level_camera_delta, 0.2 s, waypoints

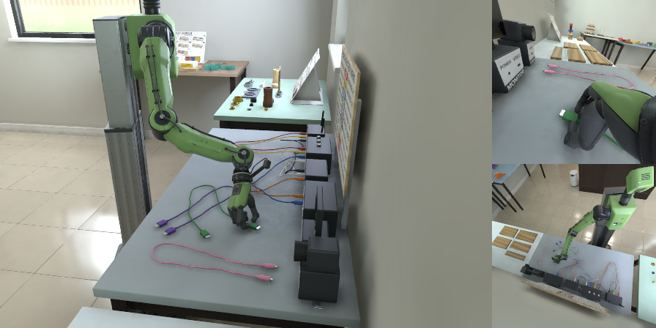R 14 661 1010, 34 91 -23, -50 -4 -87, 12, tips 18 27 106, 17 66 108, 6 43 75, -10 40 66. Base. Camera 663, 0 41 91, 100 0 0

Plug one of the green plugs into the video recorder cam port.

R500504500500500500501t500500500i500500500m500500500r500500500 B500500500
